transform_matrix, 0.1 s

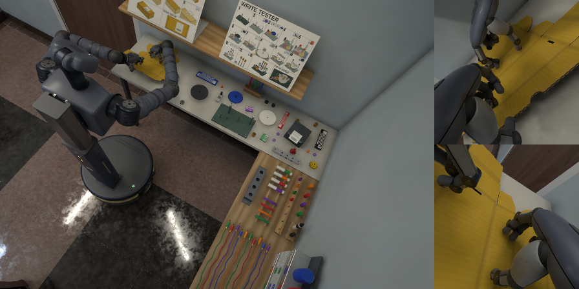R 638 0 817, 1 -1 -100, 27 96 0, 56, tips 14 12 124, 23 85 125, 6 81 125, -10 41 65, -21 39 58. L 498 53 841, 10 -2 -99, -97 21 -10, 25, tips 17 -20 106, 16 -75 107, 6 -44 74, -10 -40 66, -22 -39 60. Base. Camera -424 -790 2324, 42 9 -90, 44 -89 12
right matrix: -0.962 0.272 0.012 0.638 0.272 0.962 -0.006 0.000 -0.013 -0.003 -1.000 0.817; gripper: 0.056; thumb: 0.014 0.012 0.124; index: 0.023 0.085 0.125; middle: 0.006 0.081 0.125; ring: -0.010 0.041 0.065; little: -0.021 0.039 0.058
left matrix: -0.216 -0.971 0.099 0.498 -0.976 0.215 -0.020 0.053 -0.002 -0.101 -0.995 0.841; gripper: 0.025; thumb: 0.017 -0.020 0.106; index: 0.016 -0.075 0.107; middle: 0.006 -0.044 0.074; ring: -0.010 -0.040 0.066; little: -0.022 -0.039 0.060
base: 0.000 0.000 0.000

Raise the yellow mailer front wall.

right matrix: -0.963 0.269 -0.003 0.636 0.269 0.963 -0.011 -0.003 0.000 -0.012 -1.000 0.800; thumb: 0.015 0.012 0.124; index: 0.024 0.083 0.125; middle: 0.006 0.082 0.125; little: -0.021 0.040 0.058
left matrix: -0.211 -0.972 0.100 0.514 -0.977 0.210 -0.019 0.053 -0.003 -0.102 -0.995 0.858; gripper: 0.022; thumb: 0.016 -0.023 0.104; ring: -0.010 -0.040 0.065; little: -0.021 -0.039 0.059
